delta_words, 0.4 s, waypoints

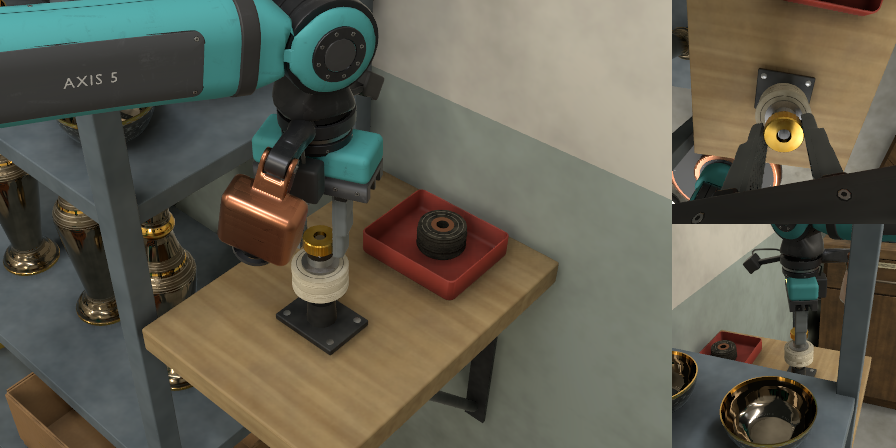R -20 590 690, 0 100 0, 94 0 -34, 32. Camera 708, 0 64 77, 100 1 0

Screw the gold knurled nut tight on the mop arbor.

R right 1 cw 28 close 10
